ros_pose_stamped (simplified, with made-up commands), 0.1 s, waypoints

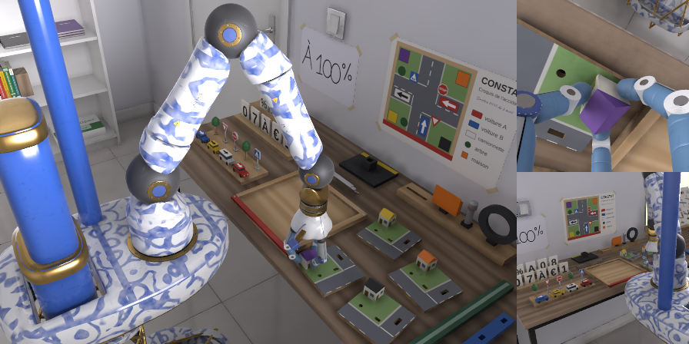R 347 -181 32, 0 0 -100, 5 100 0, 29, tips 0 -20 146, 21 11 146, -21 10 146. Base. Camera -178 -778 827, 44 69 -57, 84 -54 0
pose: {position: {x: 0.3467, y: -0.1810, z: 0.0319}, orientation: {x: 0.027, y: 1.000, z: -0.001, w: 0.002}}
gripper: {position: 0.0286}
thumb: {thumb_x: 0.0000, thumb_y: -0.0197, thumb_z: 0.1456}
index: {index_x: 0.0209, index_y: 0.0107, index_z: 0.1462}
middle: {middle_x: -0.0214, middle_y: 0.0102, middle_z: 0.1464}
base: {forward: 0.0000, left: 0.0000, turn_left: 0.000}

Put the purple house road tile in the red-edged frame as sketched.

pose: {position: {x: 0.3466, y: -0.1810, z: 0.0357}, orientation: {x: 0.023, y: 1.000, z: -0.001, w: 0.002}}
gripper: {position: 0.0120}
thumb: {thumb_x: 0.0000, thumb_y: -0.0016, thumb_z: 0.1357}
index: {index_x: -0.0053, index_y: -0.0012, index_z: 0.1307}
middle: {middle_x: 0.0063, middle_y: -0.0026, middle_z: 0.1302}
base: {forward: 0.0008, left: -0.0004, turn_left: 0.000}
